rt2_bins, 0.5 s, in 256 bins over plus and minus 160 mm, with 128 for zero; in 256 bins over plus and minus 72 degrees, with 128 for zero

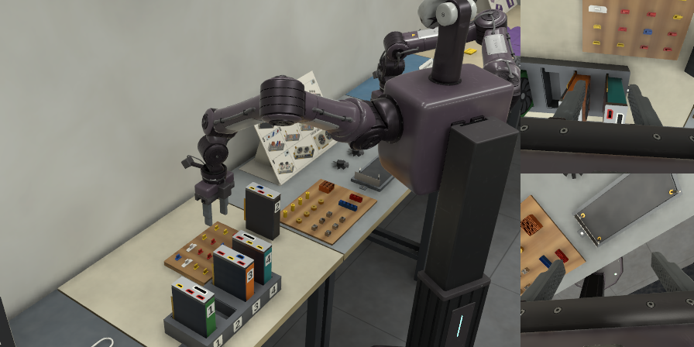R 475 -158 239, 0 0 -100, 0 -100 0, 110. L 246 555 217, -1 0 -100, 48 -88 0, 54. Base. Camera -1051 1032 1221, 77 -36 -53, -42 -91 0

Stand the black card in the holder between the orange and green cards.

0 128 128 127 128 128 128 0 159 82 127 128 128 128 130 128 128 128
